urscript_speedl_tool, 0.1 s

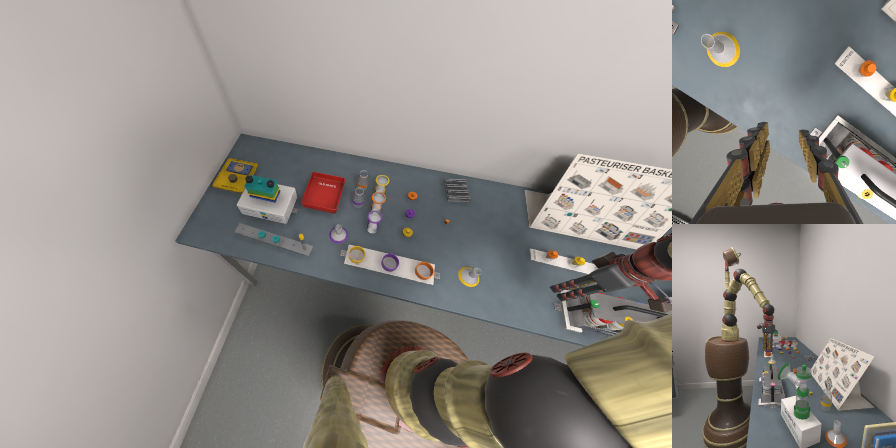R 663 713 172, 1 100 0, 92 -1 40, 40. Base. Camera 893, 0 88 47, 100 0 0

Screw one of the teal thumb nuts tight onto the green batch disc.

speedl(in_tool([0.152, -0.183, 0.005, -0.02, 0.03, -0.13]), a=5)
rq_move(178)
set_base([0.000, 0.000, 0.00])
